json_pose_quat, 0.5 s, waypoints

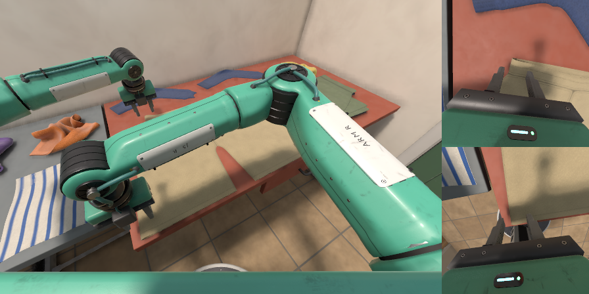R 289 201 874, 0 0 -100, 49 -87 0, 45. L 710 303 881, 23 12 -97, 50 -86 1, 45. Base. Head 0 48. Camera 134 2 1309, 67 0 -75, 0 -100 0
{"right": {"position": [0.289, 0.201, 0.874], "rotation": [0.001, 0.968, 0.253, -0.001], "gripper": 0.045}, "left": {"position": [0.710, 0.303, 0.881], "rotation": [0.029, -0.957, -0.258, -0.127], "gripper": 0.045}, "base": [0.000, 0.000, 0.000], "head": [-0.001, 0.839]}

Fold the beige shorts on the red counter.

{"right": {"position": [0.289, 0.201, 0.836], "rotation": [0.003, 0.967, 0.254, -0.002]}, "left": {"position": [0.710, 0.301, 0.843], "rotation": [0.031, -0.958, -0.257, -0.127]}, "head": [-0.016, 0.839]}
